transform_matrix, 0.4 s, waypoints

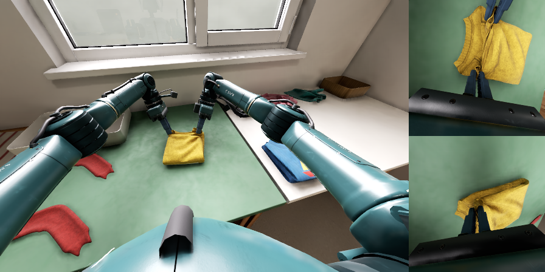R 571 -51 42, -26 33 -91, -95 6 30, 8. L 583 79 43, -31 -29 -91, -95 5 31, 6. Base. Head -8 43. Camera 111 -12 436, 73 -10 -68, -14 -99 0
right matrix: -0.149 -0.953 -0.263 0.571 -0.943 0.057 0.327 -0.051 -0.296 0.297 -0.908 0.042; gripper: 0.008
left matrix: 0.044 -0.951 -0.306 0.583 -0.955 0.050 -0.293 0.079 0.294 0.305 -0.906 0.043; gripper: 0.006
base: 0.000 0.000 0.000
head: -0.140 0.749

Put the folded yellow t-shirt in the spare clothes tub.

right matrix: -0.136 -0.966 -0.221 0.575 -0.945 0.060 0.320 -0.050 -0.296 0.252 -0.921 0.043; gripper: 0.018
left matrix: 0.030 -0.964 -0.263 0.587 -0.953 0.052 -0.299 0.079 0.302 0.260 -0.917 0.044; gripper: 0.017
